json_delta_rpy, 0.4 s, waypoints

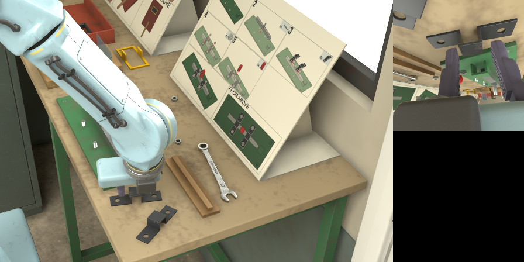R 380 3 951, 10 35 -93, -97 25 -1, 34. Camera 111 -741 1667, 36 72 -60, 90 -43 2

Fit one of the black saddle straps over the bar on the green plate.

{"arm": {"position": {"x": -0.8, "y": 1.7, "z": -12.5}, "rotation": {"roll": 0.0, "pitch": 0.0, "yaw": -0.1}}}
